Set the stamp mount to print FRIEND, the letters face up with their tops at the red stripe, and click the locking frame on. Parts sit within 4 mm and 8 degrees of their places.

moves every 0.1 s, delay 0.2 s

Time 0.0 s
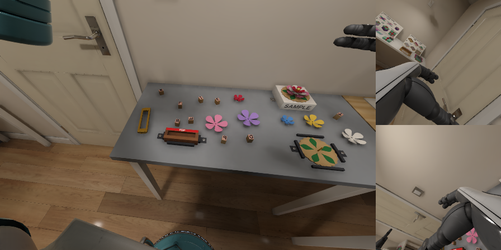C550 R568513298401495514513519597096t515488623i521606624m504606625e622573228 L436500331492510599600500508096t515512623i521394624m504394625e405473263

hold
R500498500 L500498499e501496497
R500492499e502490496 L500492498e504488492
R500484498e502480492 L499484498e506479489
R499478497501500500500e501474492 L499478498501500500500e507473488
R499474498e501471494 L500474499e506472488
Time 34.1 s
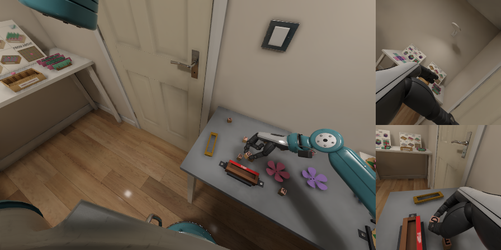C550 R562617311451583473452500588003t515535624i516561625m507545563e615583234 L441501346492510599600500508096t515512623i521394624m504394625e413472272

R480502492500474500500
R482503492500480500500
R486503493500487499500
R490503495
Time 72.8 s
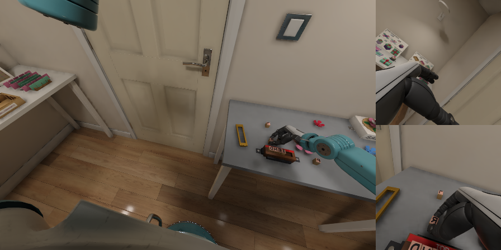C550 R602631337458589517539500592007t516531624i515563625m507543574e624570236 L441501346492510599600500508096t515512623i521394624m504394625e413472272

R503476495500498500500m500500497
R509470481500495500500m500500497
R515470468500492500500m500500497
R518483463500492501500
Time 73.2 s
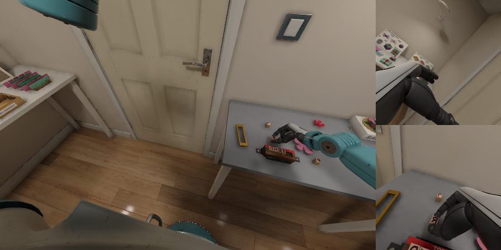C550 R603626336458589517537500593006t515532624i515562625m507544570e625567234 L441501346492510599600500508096t515512623i521394624m504394625e413472272

R516497467500494501500m500500497
R510504477
R505504487500498500500m500500497
R502503494
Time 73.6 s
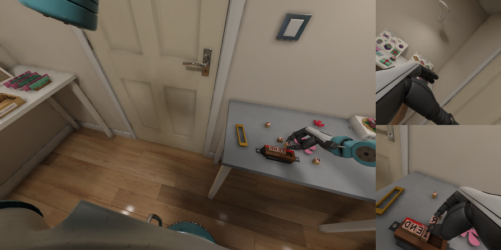C550 R609618322457589513528500596006t515532624i515562625m507544567e632559222 L441501346492510599600500508096t515512623i521394624m504394625e413472272

hold
Rm500501499
hold
hold
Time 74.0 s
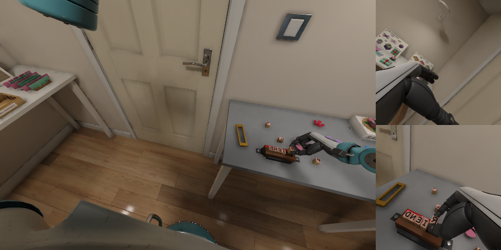C550 R611619318456589512526500596006t515532624i515562625m507544564e633558219 L441501346492510599600500508096t515512623i521394624m504394625e413472272

R500502501
R500505501
R500506500
R499505500
R499505500
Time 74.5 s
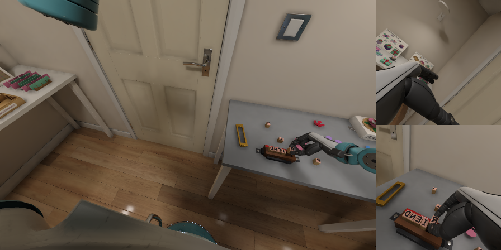C550 R611621318456589512526500596006t515532624i515562625m507545563e632558220 L441501346492510599600500508096t515512623i521394624m504394625e413472272

R499506500
R500506500
R500505500
R499505500
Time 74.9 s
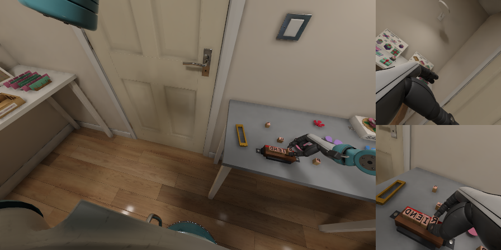C550 R611622318456589512526500596006t515532624i515562625m507545563e632559220 L441501346492510599600500508096t515512623i521394624m504394625e413472272

R499505500501500499500e500499502
R499504501
R498503501
hold
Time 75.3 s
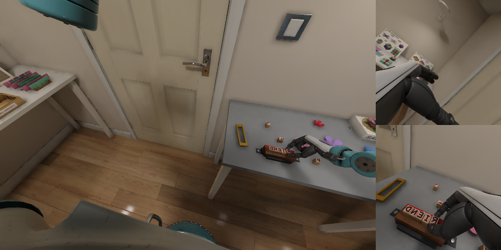C550 R610625318457589513526499597006t515532624i515562625m507545563e632560220 L441501346492510599600500508096t515512623i521394624m504394625e413472272

R499501500
hold
hold
R500500500500500501500t500504499i501496499
Rt500499500i500499500
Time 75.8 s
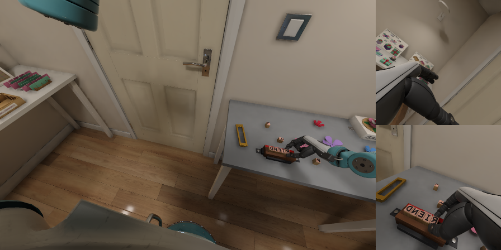C550 R610626319457589513526499596006t515532624i515562625m507545563e632560221 L441502346492510599600500508096t515512623i521394624m504394625e413472272

Ri500501500
Rt500499500i500502500
Rt500498500i500502500
R500497500t500497500i500503500
R500487500t500491500i500508500m500499504
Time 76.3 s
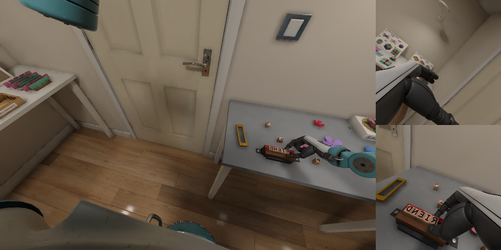C550 R610626319456589513526499596009t515530624i515564625m507545563e632560221 L441502346492510599600500508096t515512623i521394624m504394625e413472272

R500475500500502500500m500500506
R500460500500507500500m499500506
R500449500500513501500t500497500m499500506
R500443499500518502500i500501500m500499505
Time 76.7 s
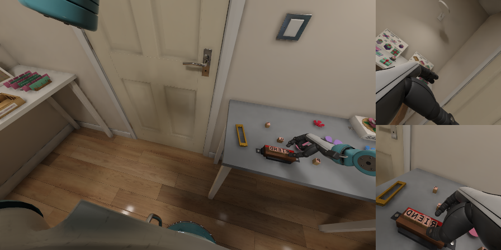C550 R610622319456589513527499596017t515525624i515569625m507544565e633558220 L441502346492510599600500508096t515512623i521394624m504394625e413472272

R499442499501521502500m500500502
R498442500501523502500m500500502
R498443501501524503500
R498444502502525503500m500500502
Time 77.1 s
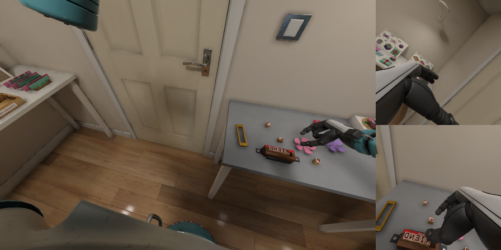C550 R610597319460588524550499587022t515521624i515573625m506543573e635550215 L441502346492510599600500508096t515512623i521394624m504394625e413472272

R497446504502526502500e499495524
R495452510502526502500
R494466514501526502500
R493502514501526502500
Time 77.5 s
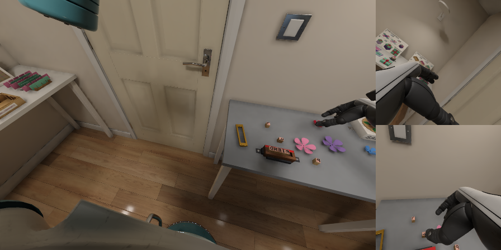C550 R609573320469586540578499563023t515521624i515573625m506544574e635547220 L441501346492510599600500508096t515512623i521394624m504394625e413472272

R494537511502526501500
R495555507502526500500
R496558504502525500500
R496559503503524500500e480530518
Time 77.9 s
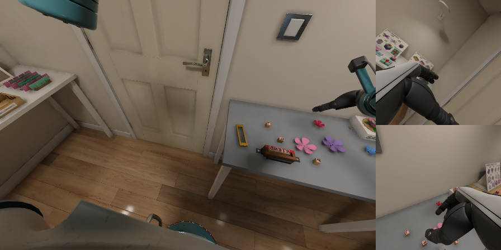C550 R607571326485584552596500528023t515521624i515573625m506544574e631552236 L441501346492510599600500508096t515512623i521394624m504394625e413472272

R497559502503524500500e478530517
R498559501502522500500e476531515
R498558501501519500500e475530512
R498548501501515500500e478523509
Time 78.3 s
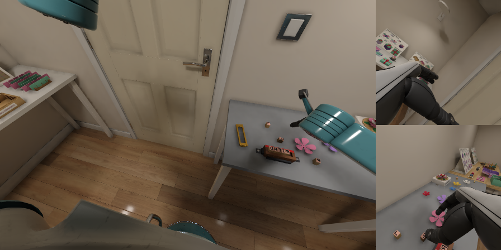C550 R607593327502582557600500497023t515521624i515573625m506544574e622566245 L441501346492510599600500508096t515512623i521394624m504394625e413472272

R498536500501510500500
R499523499501505500500
R500514499
hold
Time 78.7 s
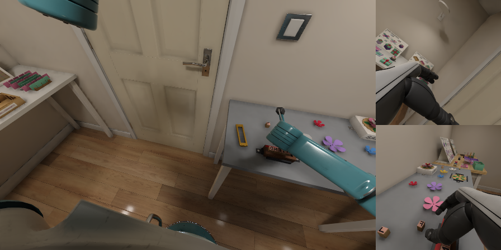C550 R606617328518581556595500470023t515521624i515573625m506544574e613576249 L441501346492510599600500508096t515512623i521394624m504394625e413472272

hold
R500500500
hold
R501501501t500502500i500498500
R504504505
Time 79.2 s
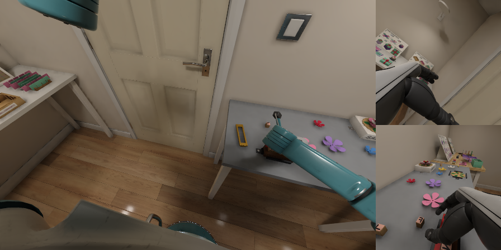C550 R606620328518581556595500469023t515521624i515573625m506544574e612578248 L441501346492510599600500508096t515512623i521394624m504394625e413472272

R507508509t500506499i500494499m500500498
R511512513t500499500i499500500m499500500
R513515515500499499500t500503500i500497500m500500499
R511516515t500500501i500500501m500500501
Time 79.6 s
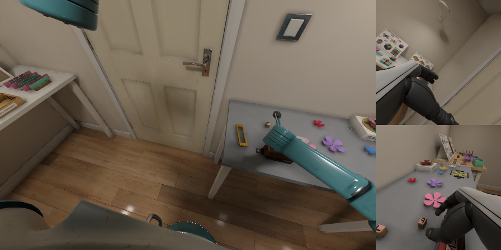C550 R609623330518581556595500469018t515524624i515570625m506544573e611578249 L441501346492510599600500508096t515512623i521394624m504394625e413472272

R507515513t500502500i500498500
R505512510t500499500i499500500
R503508506i499500500
R501504503t500499500i500501500
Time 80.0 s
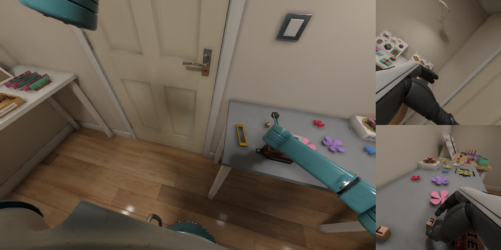C550 R613629336519581556595499469017t515524624i515570626m506543574e608579252 L441501346492510599600500508096t515512623i521394624m504394625e413472272

hold
R500500500
Ri500499500
Rt500502500i500497500
Rt500505500i500495500
Ri500495500
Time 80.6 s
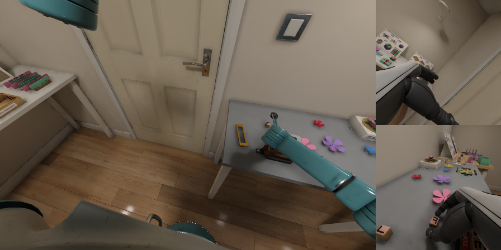C550 R613631338518581556595499469018t515524624i515570625m506544574e606579253 L441501346492510599600500508096t515512623i521394624m504394625e413472272

Rt500504500i500495500
Rt500504500i500495500
Ri500495500
Rt500504500i500494500
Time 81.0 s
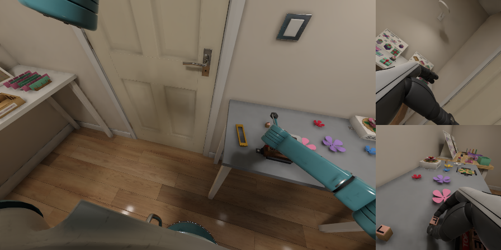C550 R613631338518581556595500469010t515529624i515564626m506544574e606579253 L441501346492510599600500508096t515512623i521394624m504394625e413472272

Rt500501499i500497499
Rt500506498i501494497m500500498
Rt501510497i502491496m500500497
R500498500
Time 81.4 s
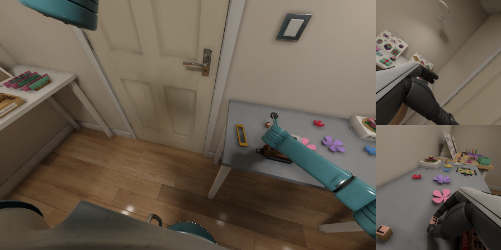C550 R613631338518581556595499469008t515530625i515562626m506544574e606579253 L441501346492510599600500508096t515512623i521394624m504394625e413472272

R500487500500499500500m500500497e508493500
R500474500500496500500i501492498m500500497e514487498
R501459499500491500500m500500497e522482491
R502447499500486500500m500500497e527477486
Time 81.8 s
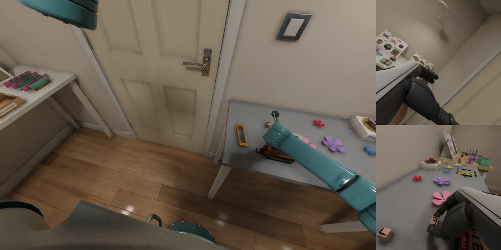C550 R613627337518581556596499471007t515530624i516561625m506544570e608578253 L440501346492510599600500508096t515512623i521394624m504394625e413472272

R502441498500482500500e530473483
R502439497500479500500m500500497e529470481
R502439496500477500500e528468478
R502439496500476500500m500500497e525467477
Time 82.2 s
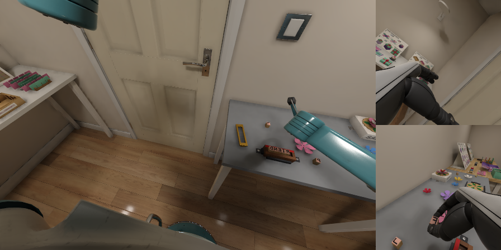C550 R613604337505581559600499493007t515531624i516561625m506544567e618569248 L440501346492510599600500508096t515512623i521394624m504394625e413472272

R503440494500476500500e522468475
R503441491500475500500e519469473
R503444485499474500500m500501498e517470468
R503453479499474500500e514472464
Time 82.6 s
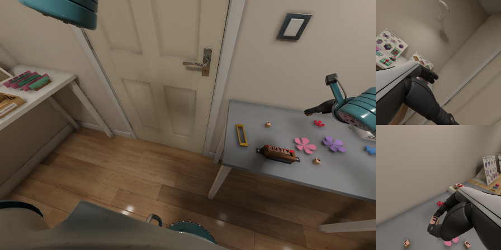C550 R614578334484581557596499528007t515531624i516561625m506544564e629555238 L440501346492510599600500508096t515512623i521394624m504394625e413472272

R503487474500474501500
R503524472500474501500
R503547478500475500500
R502557486500475500500
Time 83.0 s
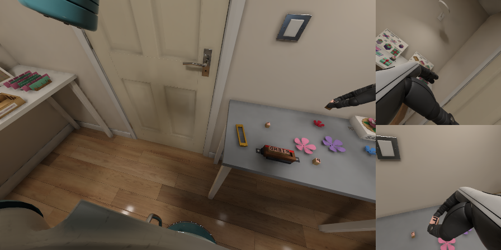C550 R614566325464581546578499562007t515531624i516561625m506545562e636544222 L441502346492510599600500508096t515512623i521394624m504394625e413472272

R502562493500476500500
R502562496500477500500
R502562497500479500500
R502560498500481500500
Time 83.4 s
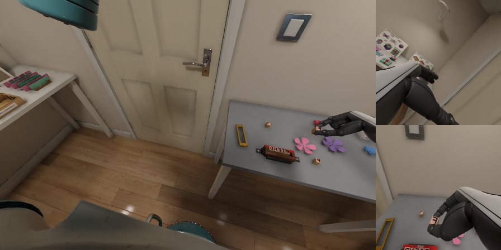C550 R614590319450581531551499586007t515531624i516561625m506545562e636545210 L441501346492510599600500508096t515512623i521394624m504394625e413472272

R500551500500485500500
R499539500501490500500
R499526500501495499500
R500514500500498499500
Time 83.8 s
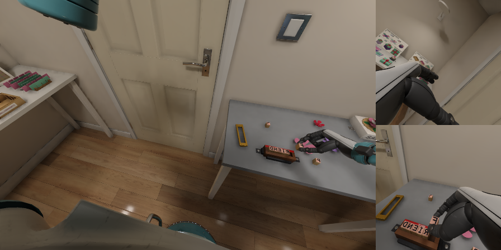C550 R614614318443580517529500596007t515531624i516561625m506545562e634555216 L441501346492510599600500508096t515512623i521394624m504394625e413472272

R500506500
hold
hold
hold
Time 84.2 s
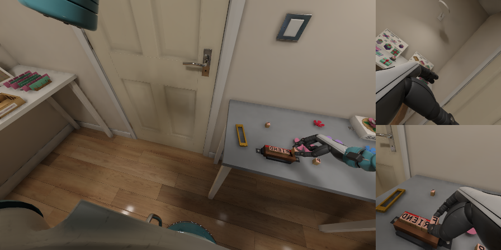C550 R614620317443581516526499597007t515531624i516561625m506545562e632560218 L441501346492510599600500508096t515512623i521394624m504394625e413472272

R500501500
R500503501500501500500
R499504501499501500500
R499505501499501500500
R499505500499501500500
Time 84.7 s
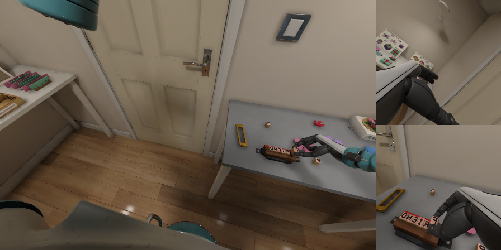C550 R614621318444581516527499596007t515531624i516561625m506545562e632560218 L441501346492510599600500508096t515512623i521394624m504394625e413472272

R499505500
R499504500
R500505500
R500505500
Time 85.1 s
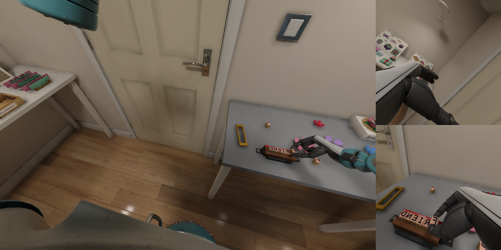C550 R614623318444581516528501596007t515531624i516561625m506545562e632561219 L441501346492510599600500508096t515512623i521394624m504394625e413472272

R500505500
R500504500
R500504500e501499502
R500503500
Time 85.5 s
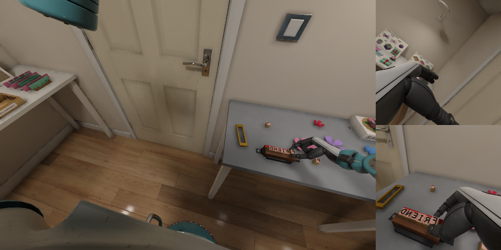C550 R614625318444581516528501596007t515531624i516561625m506545562e631562219 L441501346492510599600500508096t515512623i521394624m504394625e413472272

hold
R500500500
hold
hold
Rt501505499i500496499
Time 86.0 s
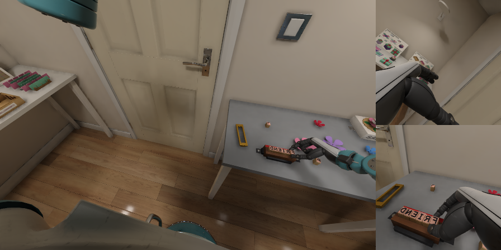C550 R614625318444581516528501596007t515531624i516561625m506545562e631561220 L440501346492510599600500508096t515512623i521394624m504394625e413472272

Rt499500500i500499500
Rt500499500i500501500
Rt500498500i500502500
Rt500498500i500502500
R500497500t500497500i500503500
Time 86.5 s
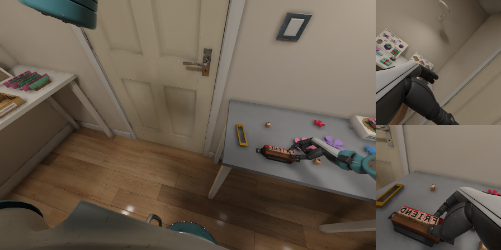C550 R614625318444581516528501596009t515530624i516562625m506545562e631561220 L440501346492510599600500508096t515512623i521394624m504394625e413472272

R500487500t500492500i500509500m500499504
R500474500500501499500t500486500i500514500
R498459500500505499500i499514500m500500507
R497447500500510500500m500500506
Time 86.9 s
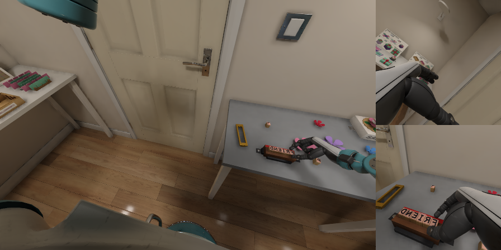C550 R614623318444581516528501596015t515526624i516566625m506545563e632560219 L440501346492510599600500508096t515512623i521394624m504394625e413472272

R495441500500513500500i500504500m500500506
R493439501500515500500m500499505
R490439502500517500500
R487441504500518500500
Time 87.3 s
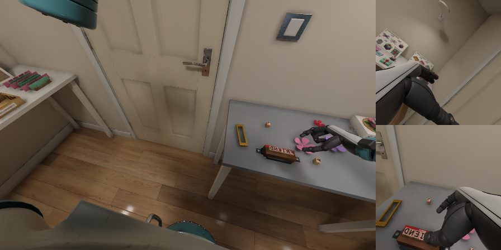C550 R613602318447582522539500592033t515514624i515580625m506544571e635549214 L440501346492510599600500508096t515512623i521394624m504394625e413472272

R481443506500519500500
R474446508499520501500
R464454512499520501500e495503545
R455465515499520500500e488504563
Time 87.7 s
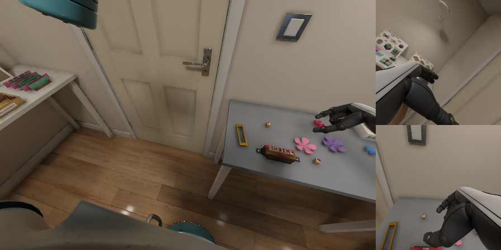C550 R607577320456582535562499579033t515514624i515580626m506543574e636543214 L440501346492510599600500508096t515512623i521394624m504394625e413472272

R449485518499521499500e479508573
R447505519499521499500
R451525517500521500500
R458540513500521500500
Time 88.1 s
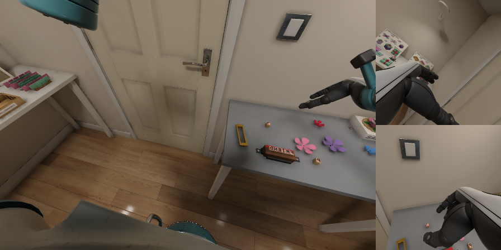C550 R590562326468583546582500557033t515514624i515580626m506543574e631546238 L441501346491510599600500509096t515512623i521394624m504394625e413472272

R467551510499520500500e460528539
R474556508499519500500e462529528
R480559506499518500500e465531518
R485560505500517500500e467531511
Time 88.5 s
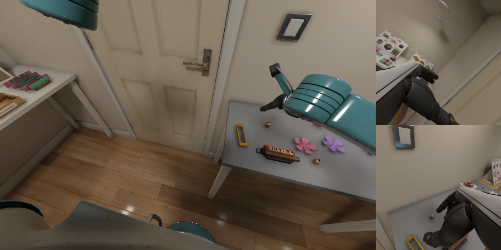C550 R572577333484583553596500529033t515514624i515580626m506543574e614556262 L441501346492510599600500509096t515512623i521394624m504394625e413472272

R490561503500516500500e470530505
R493559502499514500500e472528501
R496550501499510500500e478523499
R498538500500507500500e485517498
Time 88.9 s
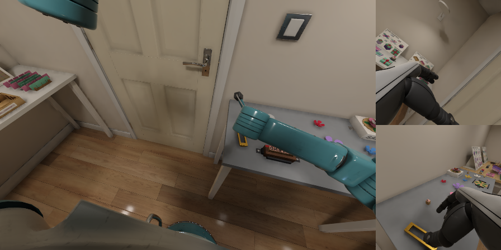C550 R566599335496583555600500507033t515514624i515580626m506543574e600569267 L440501346492510599600500509096t515512623i521394624m504394625e413472272

R499525500e491510498
R500514500500501500500
hold
hold
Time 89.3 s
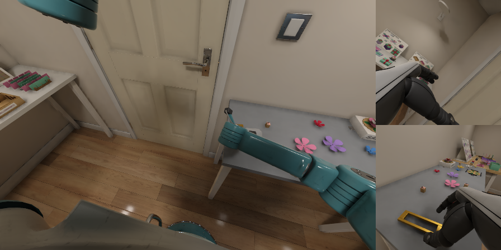C550 R565620336504584555600500492033t515514624i515580626m506543574e593577267 L440501346492510599600500508096t515512623i521394624m504394625e413472272

R500500500
hold
R501501501
R503504505
R506508510
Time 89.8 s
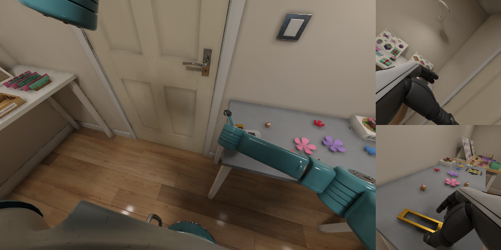C550 R565622336504584555600500492033t515514624i515580626m506543574e592577266 L441501346492510599600500508096t515512623i521394624m504394625e413472272

R508513514
R509517517
R507518516
R504516514
